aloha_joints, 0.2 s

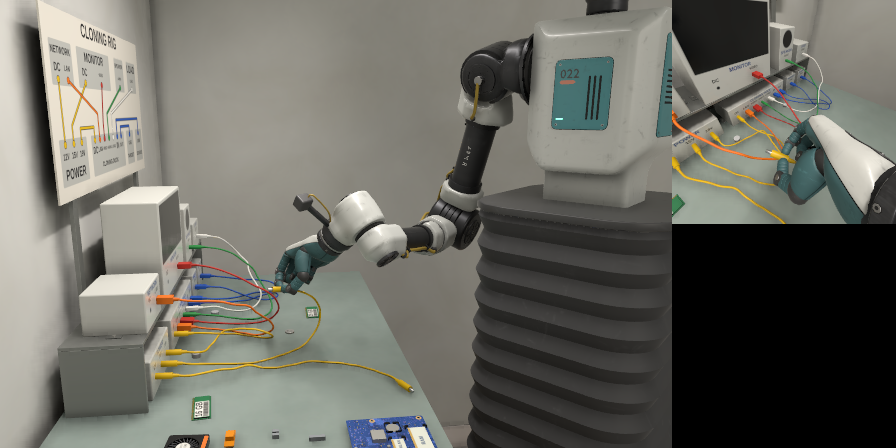R joints -16 19 115 -27 -91 125, 327 -437 125, 49 -16 -86, -33 -94 -1, 0, tips 18 35 106, 19 55 108, 6 45 62, -10 43 56, -22 42 51. Torso joints 444. Base. Camera 959 319 470, -71 -68 -21, -69 72 0
[-0.277, 0.334, 2.012, -0.479, -1.581, 2.177, 0.00, 0.018, 0.035, 0.106, 0.019, 0.055, 0.108, 0.006, 0.045, 0.062, -0.010, 0.043, 0.056, -0.022, 0.042, 0.051, 0.444, 0.000, 0.000, 0.000]

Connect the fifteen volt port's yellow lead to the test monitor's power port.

[-0.079, 0.392, 1.804, -0.430, -1.687, 2.275, 0.00, 0.018, 0.046, 0.100, 0.021, 0.045, 0.102, 0.007, 0.045, 0.062, -0.010, 0.043, 0.056, -0.022, 0.041, 0.052, 0.444, 0.000, 0.000, 0.000]
